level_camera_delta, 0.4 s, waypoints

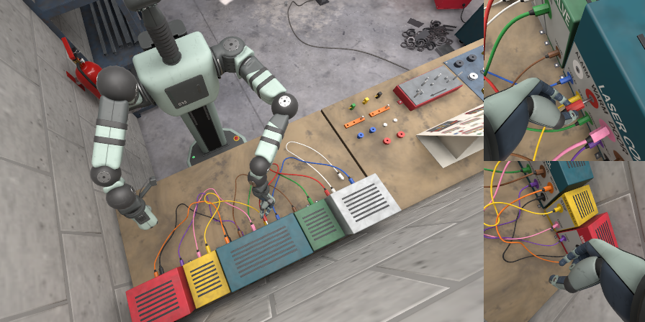R -374 773 102, -34 90 28, 44 42 -79, 12, tips 12 22 105, 13 57 105, 5 36 62, -8 34 55. L 15 950 116, -29 58 -76, -65 -70 -29, 4, tips 14 -27 104, 13 -51 105, 6 -38 53, -9 -37 47. Base. Camera 1092, -7 93 35, 100 8 0

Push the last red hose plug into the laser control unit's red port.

R500501499500500500499t499500500i500500500m500500500r500500500 L503499494500500500496t505475489i505525488m500500500r500500500 B500500500
